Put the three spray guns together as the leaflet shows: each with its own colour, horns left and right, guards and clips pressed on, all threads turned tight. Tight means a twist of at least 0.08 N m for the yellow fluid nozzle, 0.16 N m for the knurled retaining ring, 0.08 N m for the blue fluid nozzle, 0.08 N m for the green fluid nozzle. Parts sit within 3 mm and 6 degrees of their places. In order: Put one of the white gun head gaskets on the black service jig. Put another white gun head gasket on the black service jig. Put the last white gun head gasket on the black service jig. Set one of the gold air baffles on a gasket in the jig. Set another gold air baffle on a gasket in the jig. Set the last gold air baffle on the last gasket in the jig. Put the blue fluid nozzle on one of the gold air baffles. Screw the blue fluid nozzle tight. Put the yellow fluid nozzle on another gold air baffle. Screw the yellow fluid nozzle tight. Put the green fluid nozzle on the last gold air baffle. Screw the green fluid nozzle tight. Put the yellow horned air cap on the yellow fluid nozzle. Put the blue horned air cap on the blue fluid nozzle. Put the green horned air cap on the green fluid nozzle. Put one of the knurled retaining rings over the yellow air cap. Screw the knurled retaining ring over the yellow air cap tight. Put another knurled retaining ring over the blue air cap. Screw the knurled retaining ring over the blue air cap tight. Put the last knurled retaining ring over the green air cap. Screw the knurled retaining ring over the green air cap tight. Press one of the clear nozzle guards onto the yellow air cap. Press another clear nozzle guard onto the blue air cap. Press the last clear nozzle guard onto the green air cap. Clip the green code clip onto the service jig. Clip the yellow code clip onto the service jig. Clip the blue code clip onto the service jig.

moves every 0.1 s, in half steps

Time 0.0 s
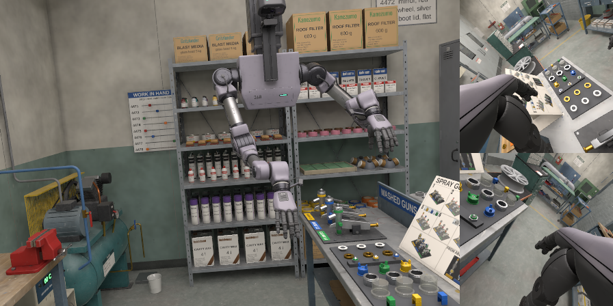C508 R546619572500600500505500400096t515488623i526605624m505606625r484606622l460602603e513552670 L644559623500600500495500600096t515512623i526395624m505394625r484394622l460398603e667533722

hold
hold
R494502499500502500500
R486506501498506501500
R477510503497510502500
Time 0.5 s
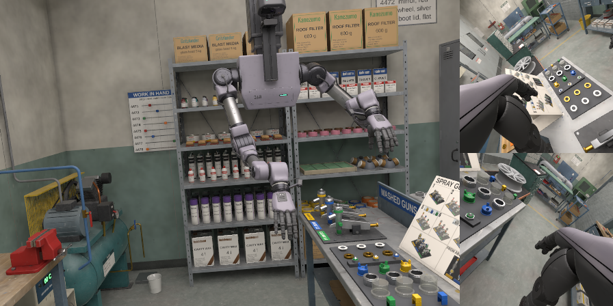C508 R544619572499600499502499400096t515488623i526605624m505606625r484606622l460602603e512552670 L643559623500600500495500600096t515512623i526395624m505394625r484394622l460398603e667533722

R470516503497512502500
R462518504495514504500
R451520506494518505500
R445522508492522506500
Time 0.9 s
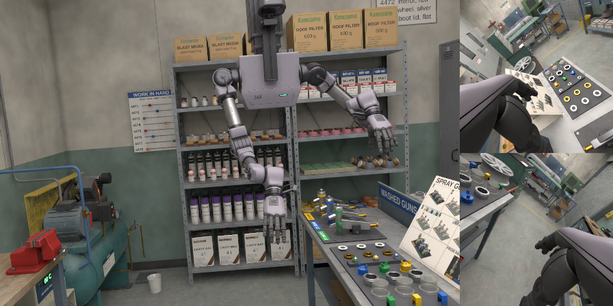C508 R534624573496600496490495401096t515488623i526605624m505606625r484606622l460602603e510554673 L643559623500600500495500600096t515512623i526395624m505394625r484394622l460398603e667533722

R435524508491524507500
R426524510488524507500
R419522513485526507500
R414520514481526508500
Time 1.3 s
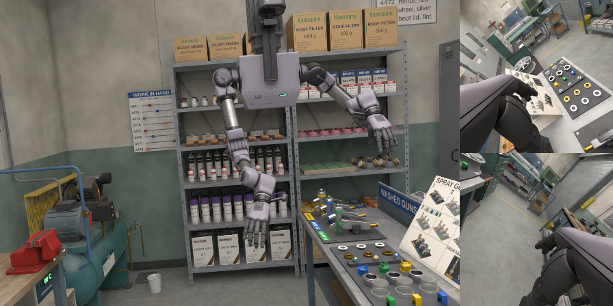C508 R517629575490599487471484406096t515488623i526605624m505606625r484606622l460602603e505556678 L643559623500600500495500600096t515512623i526395624m505394625r484394622l460398603e667533722

R411518516478524507500
R406514520475524507500
R403510523472522507500
R403506525469518506500
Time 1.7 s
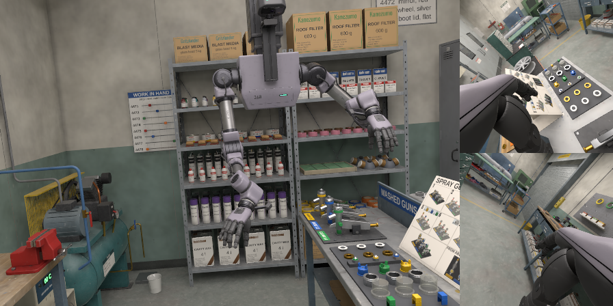C508 R496631578482594470457465417096t515488623i526605624m505606625r484606622l460602603e499559686 L643559623500600500495500600096t515512623i526395624m505394625r484394622l460398603e667533722

R405502529470512503500
R408498535468506502500
R411494539468502502500
R424490542472496499500
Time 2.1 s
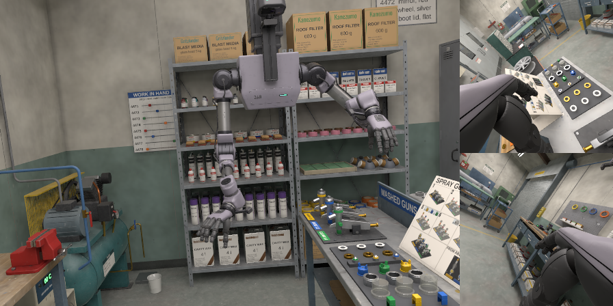C508 R477630585480584450455447428096t515488623i526605624m505606625r484606622l460602603e490561697 L643559623500600500495500600096t515512623i526395624m505394625r484394622l460398603e667533722

R432488546472488497500
R437490552477482493500
R446494558484478490500
R457494559491476489500
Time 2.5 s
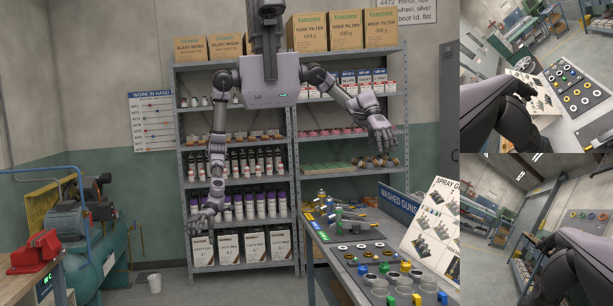C508 R464628596493577436462439431096t515488623i526605624m505606625r484606622l460602603e479561710 L643559623500600500495500600096t515512623i526395624m505394625r484394622l460398603e667533722

R465496566497474487500
R470502575506474485500
R471504579515476483500e448476564
R472506581521478481500e452472558
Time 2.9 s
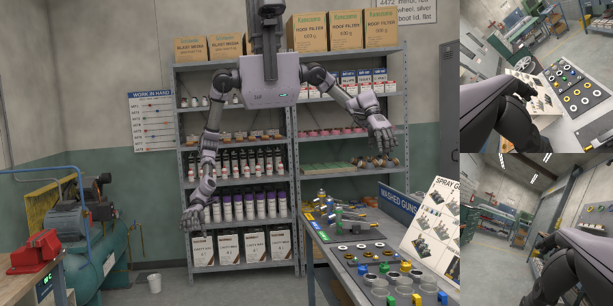C508 R458628613514580442470448420096t515488623i526605624m505606625r484606622l460602603e468556724 L643559623500600500495500600096t515512623i526395624m505394625r484394622l460398603e667533722

R473508582526482482500e454470554
R471508586532486485500
R468506586536492487500
R466506583537498489500
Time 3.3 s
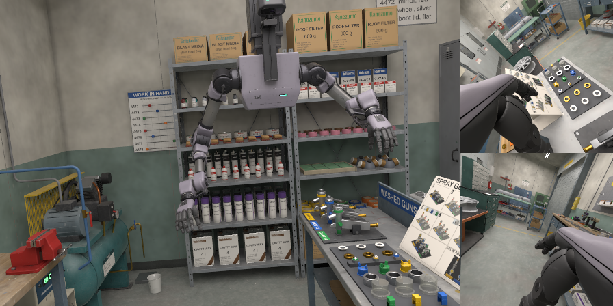C508 R452630632528590466474473407096t515488623i526605624m505606625r484606622l460602603e458549735 L643559623500600500495500600096t515512623i526395624m505394625r484394622l460398603e667533722

R462506581537504492500
R458502576538510496500
R457498572536514500500
R455494566532516502500
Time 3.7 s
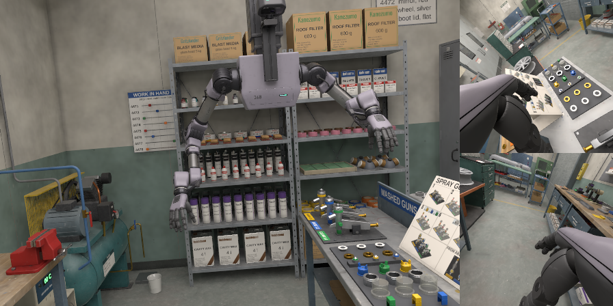C508 R443631650528595489466499406096t515488623i526605624m505606625r484606622l460602603e449540743 L643559623500600500495500600096t515512623i526395624m505394625r484394622l460398603e667533722

R453492557528520506500
R452488553525522509500
R455484546520522510500
R454482539516522513500
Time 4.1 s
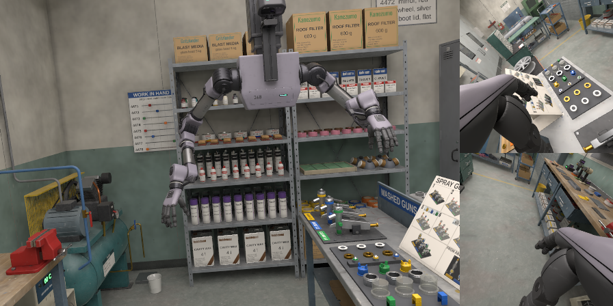C508 R432628661520598502451512414096t515488623i526605624m505606625r484606622l460602603e441531747 L643559623500600500495500600096t515512623i526395624m505394625r484394622l460398603e667533722

R458480531511522514500
R464480526507520512500
R466478522504520512500
R468478518503518513500
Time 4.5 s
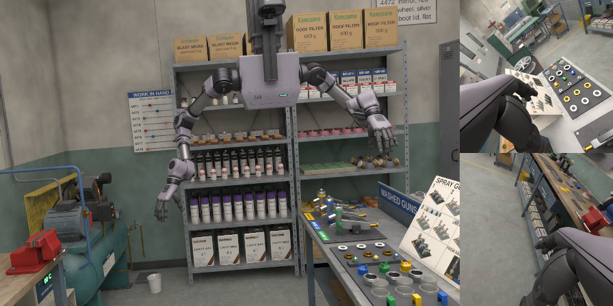C508 R423623667511599505437511423096t515488623i526605624m505606625r484606622l460602603e436524748 L643559623500600500495500600096t515512623i526395624m505394625r484394622l460398603e667533722

R473478514500516513500
R478480507497512510500
R482482506497510510500
R485484504496508508500
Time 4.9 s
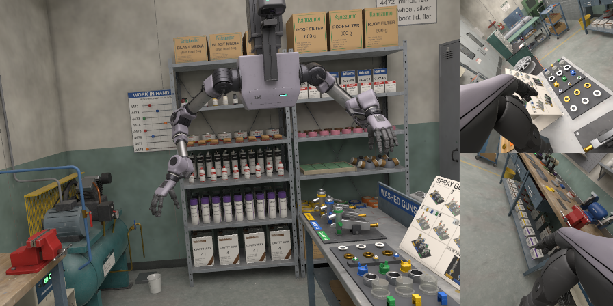C508 R418619668503600502430504429096t515488623i526605624m505606625r484606622l460602603e432519749 L643559623500600500495500600096t515512623i526395624m505394625r484394622l460398603e667533722

R488486504495508507500
R490490503497506505500
R494494499
R497496500500502503500
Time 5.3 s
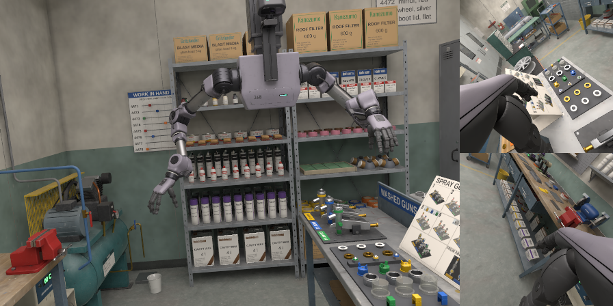C508 R416617669500600500427500432096t515488623i526605624m505606625r484606622l460602603e431517749 L643559623500600500495500600096t515512623i526395624m505394625r484394622l460398603e667533722

hold
R501500502500500500500
hold
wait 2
B499499503
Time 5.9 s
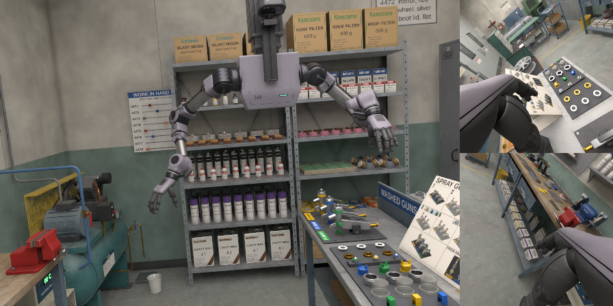C508 R416617669500600500427500432096t515488623i526605624m505606625r484606622l460602603e431517749 L644559623500600500495500600096t515512623i526395624m505394625r484394622l460398603e667533722

B499497507
B498495512
R499500498 B497494516
B496492521
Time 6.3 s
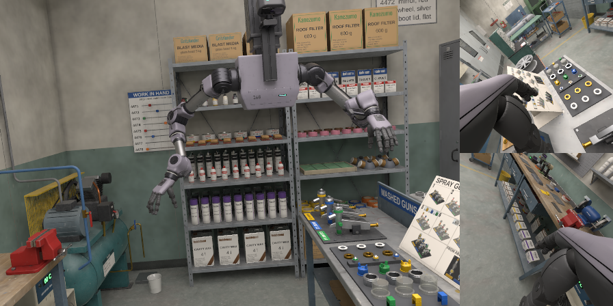C508 R416617665500600500429500429096t515488623i526605624m505606625r484606622l460602603e428517746 L645559627500600500492500600096t515512623i526395624m505394625r484394622l460398603e665533727

B495491525
B494489530
B493487535
B493485539
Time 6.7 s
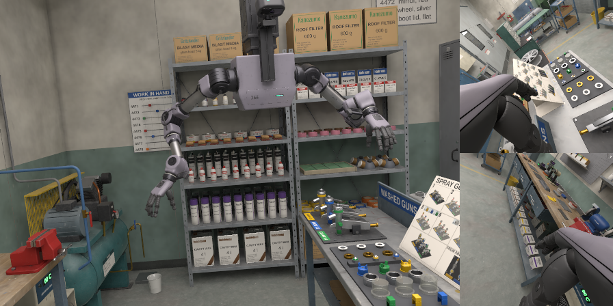C508 R417617656500600500436500423096t515488623i526605624m505606625r484606622l460602603e421517737 L648559638500600500483500599096t515512623i526395624m505394625r484394622l460398603e659533740

B492483543
B492482547
B491481551
B490479555
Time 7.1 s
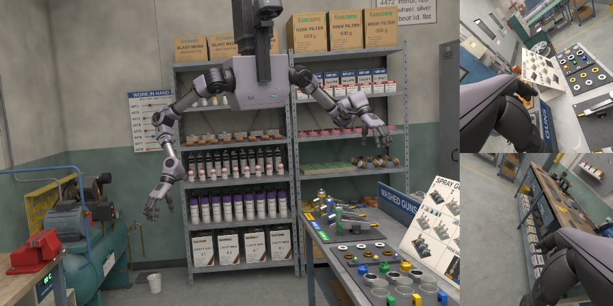C508 R419617641500600500447500415096t515488623i526605624m505606625r484606622l460602603e412517722 L650559655500600500469500595096t515512623i526395624m505394625r484394622l460398603e647533758

B489477559
B489476562
B489475565
B489474567
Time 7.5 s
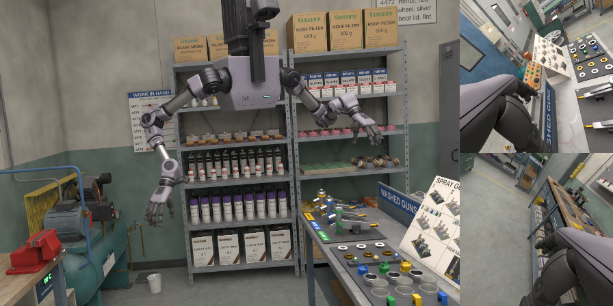C508 R425617622500600500464500407096t515488623i526605624m505606625r484606622l460602603e403517700 L649559680500600500452500588096t515512623i526395624m505394625r484394622l460398603e627533780

B488473570
B487472573
B487471575
B487470578
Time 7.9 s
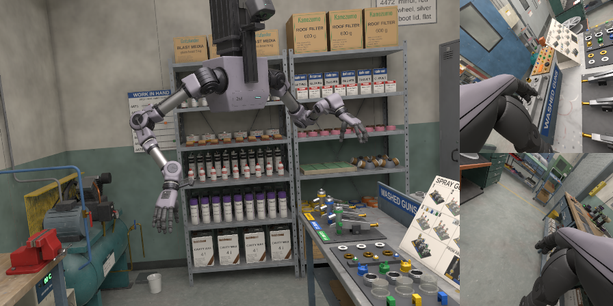C508 R436617601500600500485500401096t515488623i526605624m505606625r484606622l460602603e397517673 L642559707500600500434500575096t515512623i526395624m505394625r484394622l460398603e599533800

B486469580
B486468582
B486468582
B486468583
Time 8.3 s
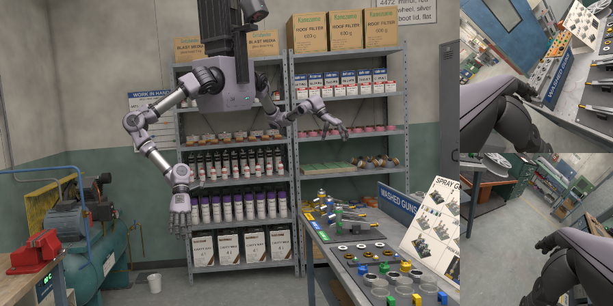C508 R454617582500600500510500401096t515488623i526605624m505606625r484606622l460602603e399517642 L628559735500600500417500556096t515512623i526395624m505394625r484394622l460398603e563533815

B486468585
B486466587
B486466586
B485467585
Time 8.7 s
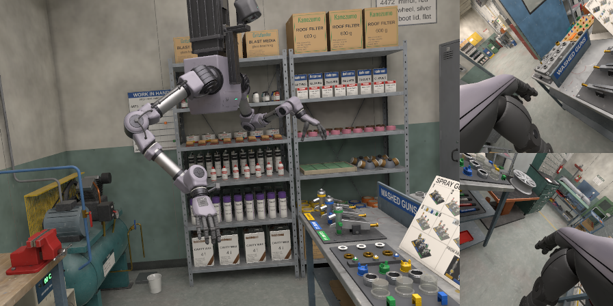C508 R477617567500600500536500407096t515488623i526605624m505606625r484606622l460602603e409517610 L606559760500600500406500533096t515512623i526395624m505394625r484394622l460398603e522533820

B485467587
B485466588
B486466586
B486467585
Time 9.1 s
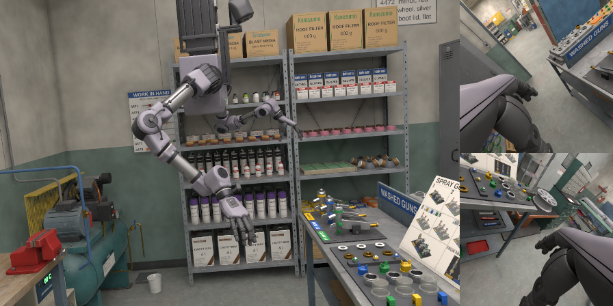C508 R504617558500600500559500419096t515488623i526605624m505606625r484606622l460602603e427517582 L577559779500600500400500507096t515512623i526395624m505394625r484394622l460398603e481533814

B486468583
B486468583
B487469580
B487469580
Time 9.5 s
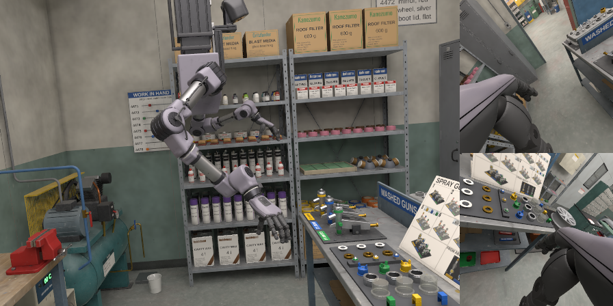C508 R531617557500600500577500436096t515488623i526605624m505606625r484606622l460602603e450517561 L547559789500600500402500482096t515512623i526395624m505394625r484394622l460398603e445533799

B486470578
B487472573
B488473571
B488473570
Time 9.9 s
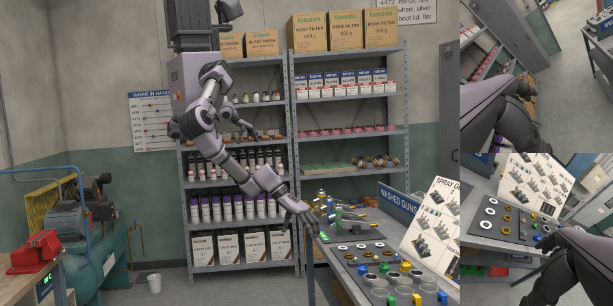C508 R555617562500600500590500456096t515488623i526605624m505606625r484606622l460602603e475517547 L518559791500600500408500460096t515512623i526395624m505394625r484394622l460398603e416533778

B488474568
B489475565
B490477559
B490478557
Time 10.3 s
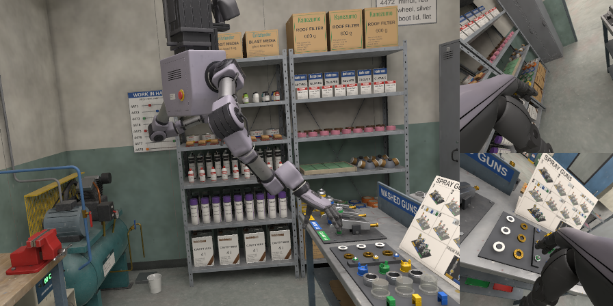C508 R575617571500600500597500474096t515488623i526605624m505606625r484606622l460602603e499517540 L493559788500600500418500443096t515512623i526395624m505394625r484394622l460398603e395533755

B490480552
B491481550
B492483546
B492484542
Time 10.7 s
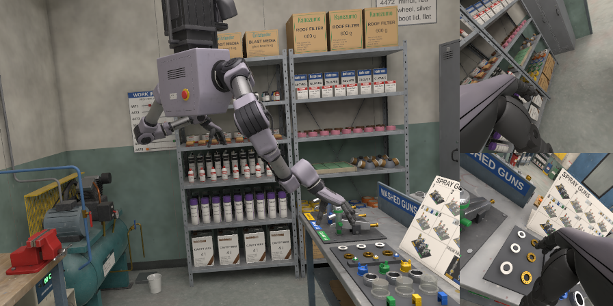C508 R588617579500600500599500489096t515488623i526605624m505606625r484606622l460602603e518517538 L474559781500600500428500431096t515512623i526395624m505394625r484394622l460398603e383533734

B493486536
B494488533
B495490528
B495491524
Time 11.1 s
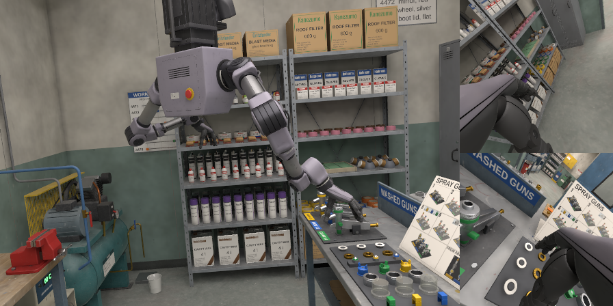C508 R596617587500600500600500500096t515488623i526605624m505606625r484606622l460602603e531517538 L462559776500600500435500424096t515512623i526395624m505394625r484394622l460398603e376533720

B496492519
B497494515
B498497510
B499499505
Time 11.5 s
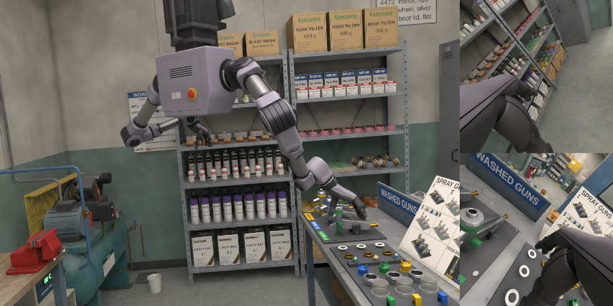C508 R600617590500600500600500504096t515488623i526605624m505606625r484606622l460602603e536517539 L457559773500600500439500421096t515512623i526395624m505394625r484394622l460398603e374533713

hold
hold
hold
hold
Rm500499500
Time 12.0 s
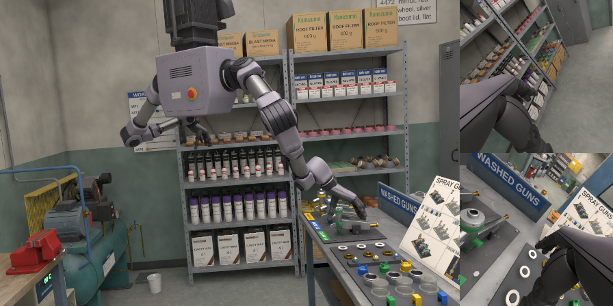C508 R600617590500600500600500504096t515488623i526605624m505606625r484606622l460602603e537517539 L457559773500600500439500421096t515512623i526395624m505394625r484394622l460398603e374533712

Rm500485500r501492501l500499501
Rm500453485r503462496l504480506
Ri500499500m500445465r505438470l511449497
Rm500458453r504447450l512439470
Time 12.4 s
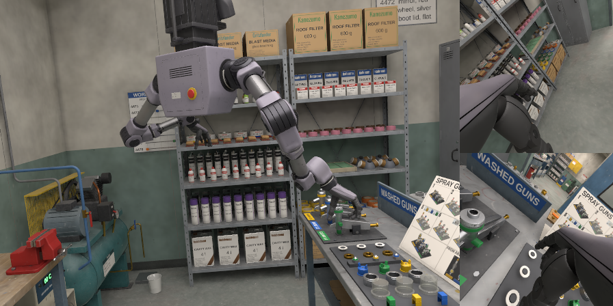C508 R600617590500600500600500504076t515488623i526604625m505553601r488553606l468564607e537517539 L457559773500600500439500421096t515512623i526395624m505394625r484394622l460398603e374533712

Rm500482464r502473454l508459452
Rr500495473l502486463
Rl500499484
Rr500500495l500500495
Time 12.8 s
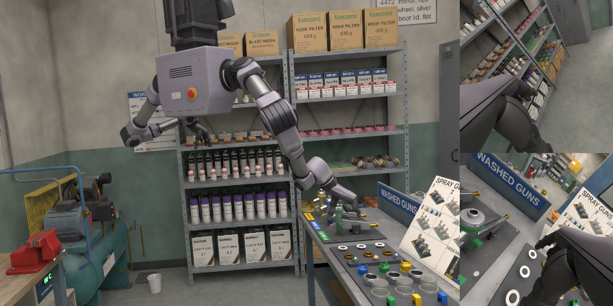C508 R600617590500600500600500504071t515488623i526604624m505543575r489540568l473537562e537517539 L457559773500600500439500421096t515512623i526395624m505394625r484394622l460398603e374533712

R498510497t500503501i499492501r500500498l500501497
R494530489501502504500t500507501i499489501
R488548484499502506500t500510501i499487501
R485558481500502503500t500511500i499489496
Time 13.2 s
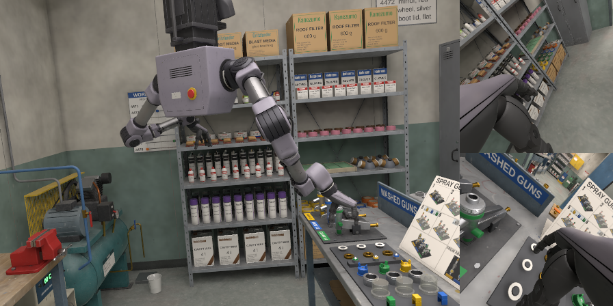C508 R598624588498600500600502504056t515496624i525592626m505543575r489540566l473538560e532522541 L457559773500600500439500421096t515512623i526395624m505394625r484394622l460398603e374533712

R485564481t500510498i499490491
R486564483500502500500t500510493i499490487
R491552489t500510489i499491488
R496538495500502500500t500510486i500496493
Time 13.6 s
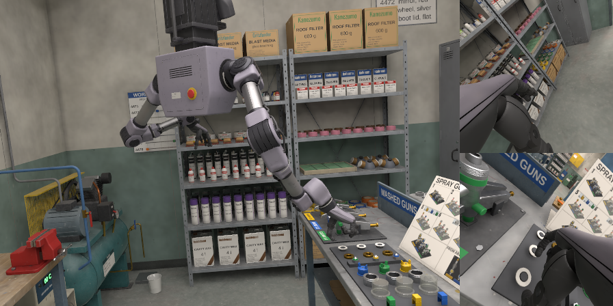C508 R595637585497600500600503502035t515510616i524577611m505543575r489540566l473538560e525532547 L456559773500600500439500421096t515512623i526395624m505394625r484394622l460398603e374533712

R500522497t500508495i500498500
Rt501514499i499488495m500500497r500501498l500500498
R500500500t500501498i500499499m500500499r500501500l500500499
Rt500504496i500496497
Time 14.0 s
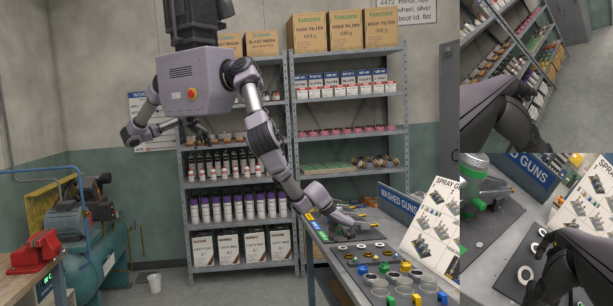C508 R595639585497600500600503502023t516520611i523572608m505543573r489541565l473538559e524534549 L457559773500600500439500421096t515512623i526395624m505394625r484394622l460398603e374533712

Rt500496497i501506502m500500501r500499501l500500501
R500508500m500500501
R498520501
R498526501
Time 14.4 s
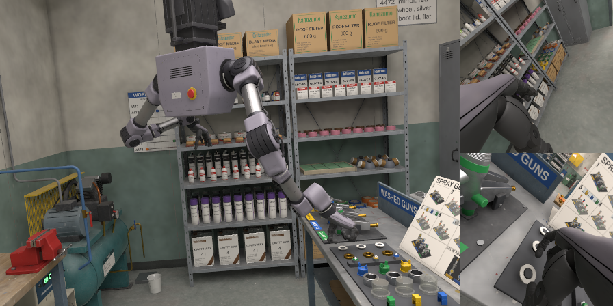C508 R595642585497600500600503502027t516517609i524576610m505543574r489540566l473538560e524536551 L456559773500600500439500421096t515512623i526395624m505394625r484394622l460398603e374533712

R500526500
R502522499
R498518501
R498510501
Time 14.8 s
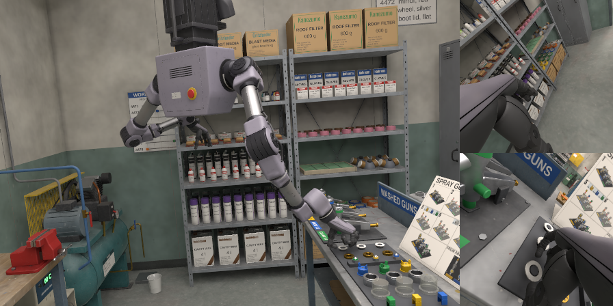C508 R595646585497600500600503502028t516517609i524576610m505543574r489540566l473538560e523540554 L456559773500600500439500421096t515512623i526395624m505394625r484394622l460398603e374533712

R500504500
hold
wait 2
Rt500506500i500496500
Rt500507500i500495500
